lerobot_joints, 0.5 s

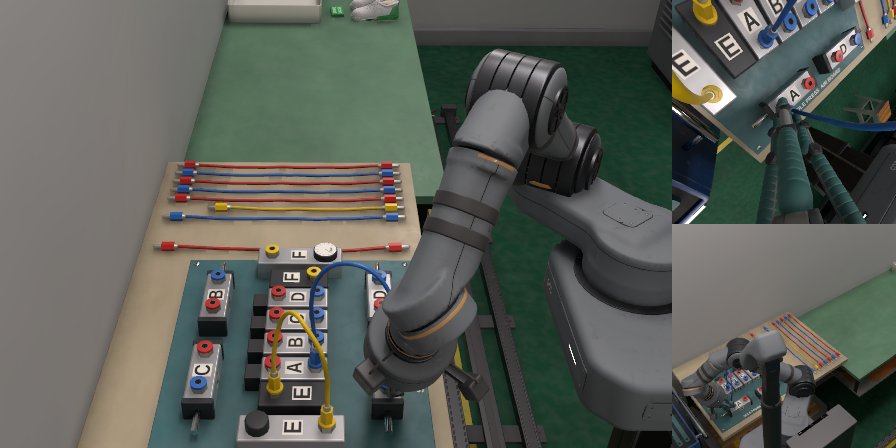R joints 53 -112 43 94 -42 80 37, 383 78 70, 6 -49 -87, 17 -86 49, 17. Torso joints 863. Base. Camera 460 806 853, 0 -81 -59, -100 0 1
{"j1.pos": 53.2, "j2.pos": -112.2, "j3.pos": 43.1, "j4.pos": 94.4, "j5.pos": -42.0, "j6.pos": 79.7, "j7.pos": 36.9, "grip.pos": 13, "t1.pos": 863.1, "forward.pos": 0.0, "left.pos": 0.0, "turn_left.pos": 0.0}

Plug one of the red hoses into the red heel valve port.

{"j1.pos": 52.6, "j2.pos": -111.9, "j3.pos": 42.8, "j4.pos": 94.2, "j5.pos": -42.2, "j6.pos": 80.7, "j7.pos": 36.7, "grip.pos": 25, "t1.pos": 863.2, "forward.pos": 0.0, "left.pos": 0.0, "turn_left.pos": 0.0}
